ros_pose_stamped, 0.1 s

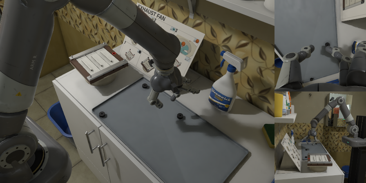R 578 -131 115, 16 -2 -99, 91 -39 15, 36, tips 0 -31 176, 30 122 159, 0 28 178, -30 121 160. Camera 26 -464 809, 53 47 -71, 65 -76 -2
pose: {position: {x: 0.5782, y: -0.1308, z: 0.1154}, orientation: {x: 0.830, y: 0.552, z: 0.061, w: 0.051}}
gripper: {position: 0.0361}
thumb: {thumb_x: 0.0000, thumb_y: -0.0311, thumb_z: 0.1757}
index: {index_x: 0.0303, index_y: 0.1224, index_z: 0.1591}
middle: {middle_x: 0.0000, middle_y: 0.0283, middle_z: 0.1775}
ring: {ring_x: -0.0303, ring_y: 0.1211, ring_z: 0.1602}

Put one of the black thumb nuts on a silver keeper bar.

pose: {position: {x: 0.5923, y: -0.1456, z: 0.1107}, orientation: {x: 0.801, y: 0.595, z: 0.046, w: 0.041}}
gripper: {position: 0.0362}
thumb: {thumb_x: 0.0000, thumb_y: -0.0311, thumb_z: 0.1755}
index: {index_x: 0.0303, index_y: 0.1253, index_z: 0.1562}
middle: {middle_x: 0.0000, middle_y: 0.0289, middle_z: 0.1776}
ring: {ring_x: -0.0303, ring_y: 0.1257, ring_z: 0.1557}
